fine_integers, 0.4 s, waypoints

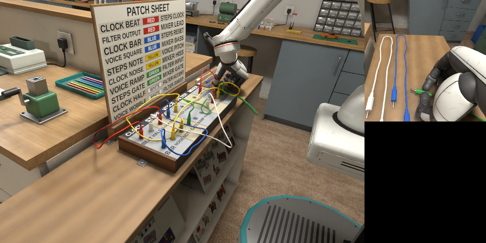R 584 -164 6, 39 -19 -90, -44 -90 0, 0, tips 24 52 154, 26 77 156, 9 62 98, -14 57 87, -30 57 78. Base. Camera 245 830 421, 40 -76 -51, -87 -50 6
58400,-16380,645,28956,-6764,6592,0,2435,5213,15397,2636,7738,15650,916,6175,9753,-1363,5722,8731,-2973,5662,7841,0,0,0

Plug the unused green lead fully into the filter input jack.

57708,-16010,2518,28954,-6750,6611,0,2472,5522,15348,2651,7581,15597,916,6274,9556,-1463,5871,8488,-2972,5750,7710,5,9,0
